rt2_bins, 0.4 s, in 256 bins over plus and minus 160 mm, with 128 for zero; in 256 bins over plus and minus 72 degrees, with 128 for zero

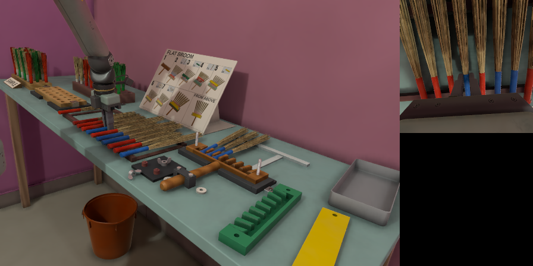R 333 451 28, 7 5 -100, 61 -79 0, 12. Camera 513 -521 373, 13 93 -34, 99 -11 8

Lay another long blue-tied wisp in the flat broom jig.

0 140 120 170 128 128 128 254
